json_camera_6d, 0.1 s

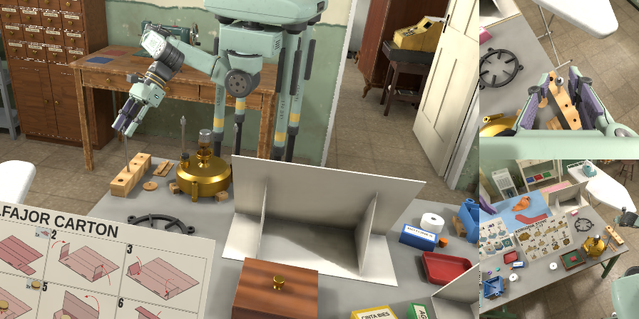R -330 -90 1171, -49 86 -11, -75 -36 55, 34. Base. Camera 1485, 7 -88 -47
{"arm": {"position": [-0.330, -0.090, 1.171], "rotation": [-0.436, -0.355, -0.827, -0.752, -0.361, 0.551], "gripper": 0.034}, "base": [0.000, 0.000, 0.000]}

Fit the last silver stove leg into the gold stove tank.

{"arm": {"position": [-0.330, -0.090, 1.171], "rotation": [-0.436, -0.356, -0.827, -0.752, -0.361, 0.552], "gripper": 0.007}, "base": [0.000, 0.000, 0.000]}
